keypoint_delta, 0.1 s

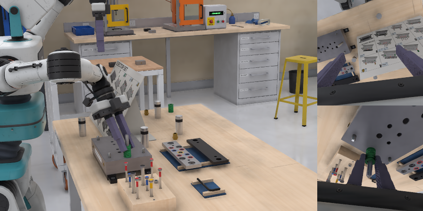R -118 536 1450, 38 87 -33, 66 0 75, 24. L -231 257 1815, 0 100 0, -15 0 99, 128. Base. Camera 636, -1 27 96, 100 3 0

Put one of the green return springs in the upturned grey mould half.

R500500501493500491507499505 L508500503497500480500500519 B500500500
